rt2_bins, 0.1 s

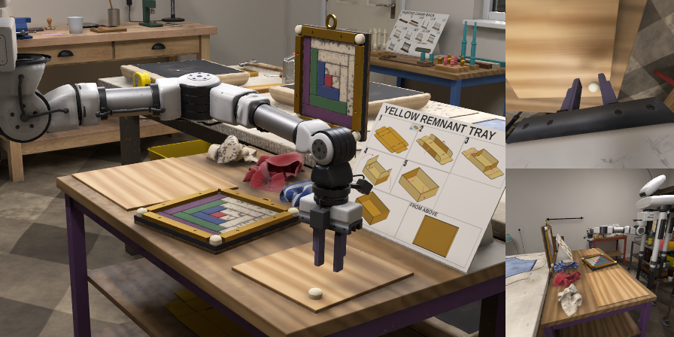R 783 -296 65, -1 0 -100, 58 -81 0, 32. Base. Camera 297 -1573 642, 25 93 -28, 97 -25 0

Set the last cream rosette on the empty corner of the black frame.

0 126 126 127 128 128 128 181 128 128 128
